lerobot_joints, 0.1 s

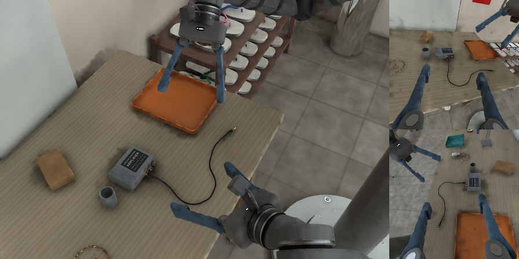R joints 38 26 -26 98 -140 99 -61, 595 -77 150, 23 70 -68, 93 -36 -5, 124. L joints 19 41 -22 109 -124 60 -44, 582 151 111, 52 -70 -49, -80 -60 1, 124. Camera 623 516 764, -4 -62 -78, -100 6 0
{"right_j1.pos": 38.5, "right_j2.pos": 25.7, "right_j3.pos": -25.7, "right_j4.pos": 97.9, "right_j5.pos": -139.5, "right_j6.pos": 98.6, "right_j7.pos": -60.6, "right_grip.pos": 100, "left_j1.pos": 19.2, "left_j2.pos": 40.5, "left_j3.pos": -22.4, "left_j4.pos": 108.8, "left_j5.pos": -124.1, "left_j6.pos": 60.3, "left_j7.pos": -44.1, "left_grip.pos": 100}

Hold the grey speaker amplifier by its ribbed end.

{"right_j1.pos": 41.9, "right_j2.pos": 18.3, "right_j3.pos": -29.9, "right_j4.pos": 87.7, "right_j5.pos": -145.9, "right_j6.pos": 91.0, "right_j7.pos": -56.3, "right_grip.pos": 100, "left_j1.pos": 21.0, "left_j2.pos": 32.6, "left_j3.pos": -26.5, "left_j4.pos": 101.5, "left_j5.pos": -126.1, "left_j6.pos": 55.5, "left_j7.pos": -47.3, "left_grip.pos": 100}
